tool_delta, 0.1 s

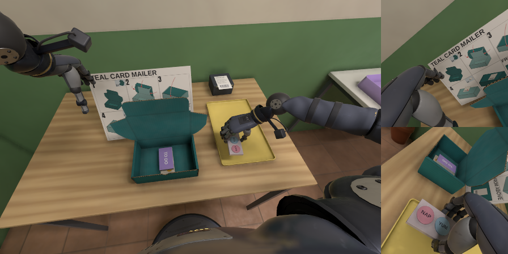R 183 554 341, 0 100 0, -100 0 -2, 50, tips 15 14 124, 21 79 125, 4 79 125, -13 79 122, -28 76 109. L -284 287 325, 0 100 0, 25 0 -97, 96, tips 15 12 123, 21 -106 124, 4 -106 125, -13 -107 122, -28 -104 102. Base. Head -15 54. Camera 1413, 0 81 59, 100 0 0

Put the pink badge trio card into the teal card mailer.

R514516491500500498485t500515498i499491499m500496499r500497499l500501500 L500500500 B500500500
